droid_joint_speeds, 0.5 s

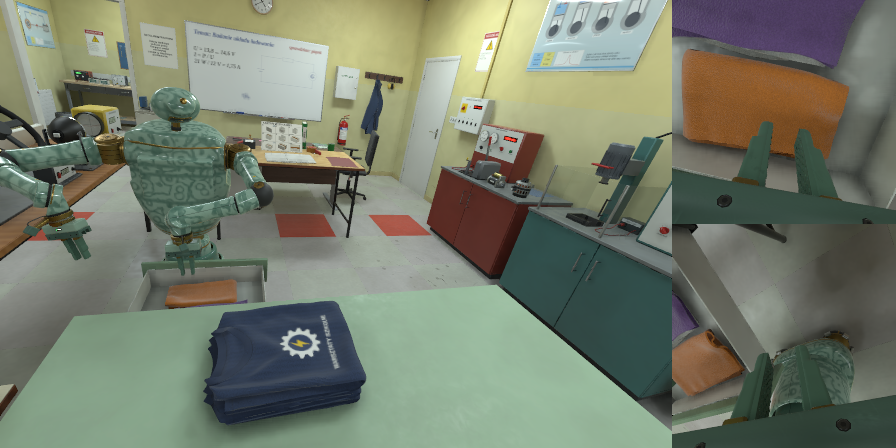R joints 89 65 -88 119 -118 83 45, 454 -246 852, 7 25 -97, -26 -93 -26, 23. L joints 91 21 -104 103 -137 95 58, 456 68 776, 7 7 -99, 1 -100 -7, 23. Torso joints 246. Base. Camera 1473 283 1459, -87 28 -41, 25 96 13

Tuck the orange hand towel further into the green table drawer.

[0.00, 0.00, 0.00, 0.00, 0.00, 0.00, 0.00, 0.79, -0.15, -0.24, 0.00, -0.32, -0.01, -0.09, -0.01, 0.92, 0.000, 0.000, 0.000, 0.000]
